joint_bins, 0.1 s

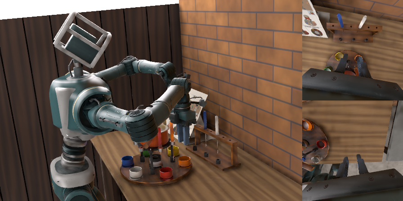R joints 112 80 -99 125 -79 99 -145, 339 -334 274, -1 -1 -100, 19 -98 1, 26. L joints 101 19 -91 95 -97 85 -108, 502 20 277, 32 -3 -95, -8 -100 0, 30. Torso joints 434. Base. Camera -188 -1543 803, 31 91 -27, 94 -34 -8

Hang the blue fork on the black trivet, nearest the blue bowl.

128 128 128 128 128 128 128 59 127 127 127 111 128 127 118 70 128 128 128 128
